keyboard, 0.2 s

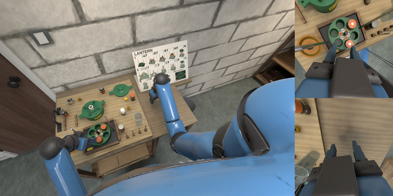R 54 725 475, -7 99 10, 84 1 54, 53. L -301 682 201, 15 90 40, 97 -7 -22, 45. Base. Camera 815, 0 83 56, 100 0 0

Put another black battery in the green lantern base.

R> a53 r9 w10 i1 q3 j1 L> a44 f11 s25 k1 q1
